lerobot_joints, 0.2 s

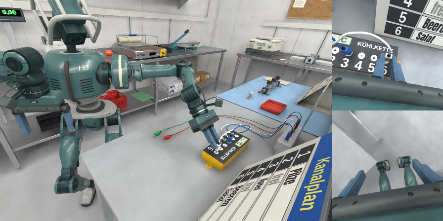R joints 109 13 -87 90 -71 97 -101, 416 8 144, 0 0 -100, 0 -100 0, 110. L joints 29 95 -30 107 57 -59 57, 476 559 74, 60 37 -71, 52 -85 -1, 14. Torso joints 293. Base. Camera 889 270 465, -85 19 -49, 19 98 6
{"right_j1.pos": 109.1, "right_j2.pos": 13.0, "right_j3.pos": -87.1, "right_j4.pos": 90.0, "right_j5.pos": -71.3, "right_j6.pos": 96.9, "right_j7.pos": -101.4, "right_grip.pos": 100, "left_j1.pos": 28.8, "left_j2.pos": 95.1, "left_j3.pos": -29.9, "left_j4.pos": 107.4, "left_j5.pos": 57.3, "left_j6.pos": -59.2, "left_j7.pos": 57.3, "left_grip.pos": 13, "t1.pos": 293.2, "forward.pos": 0.0, "left.pos": 0.0, "turn_left.pos": 0.0}

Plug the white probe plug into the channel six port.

{"right_j1.pos": 109.0, "right_j2.pos": 12.9, "right_j3.pos": -87.2, "right_j4.pos": 89.8, "right_j5.pos": -71.3, "right_j6.pos": 96.9, "right_j7.pos": -101.5, "right_grip.pos": 100, "left_j1.pos": 28.4, "left_j2.pos": 95.0, "left_j3.pos": -30.4, "left_j4.pos": 107.2, "left_j5.pos": 56.7, "left_j6.pos": -58.4, "left_j7.pos": 57.8, "left_grip.pos": 0, "t1.pos": 293.2, "forward.pos": -0.1, "left.pos": 0.1, "turn_left.pos": 0.0}
